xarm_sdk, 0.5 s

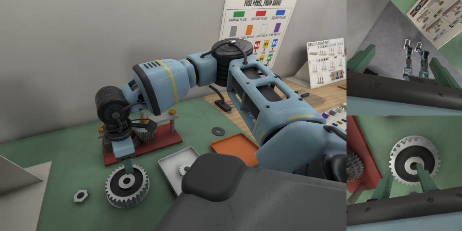R 454 -243 88, 1 -1 -100, -87 50 -1, 49. L 425 261 398, 0 0 -100, 0 -100 0, 110. Base. Head -54 36. Camera 155 -71 493, 48 -65 -58, -81 -59 0
right.set_servo_cartesian([454.4, -242.8, 88.4, -179.3, -0.2, -120.1])
right.set_gripper_position(376)
left.set_servo_cartesian([425.3, 260.8, 398.3, -180.0, 0.0, 0.0])
left.set_gripper_position(850)
base.move(0.0, 0.0, 0.0)
head.move(-53.7, 35.7)

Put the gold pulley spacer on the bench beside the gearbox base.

right.set_servo_cartesian([493.6, -319.1, 169.9, -179.4, -0.3, -120.1])
left.set_servo_cartesian([425.3, 260.7, 398.4, -180.0, 0.0, 0.0])
base.move(-0.1, -0.1, 0.0)
head.move(-53.6, 35.7)
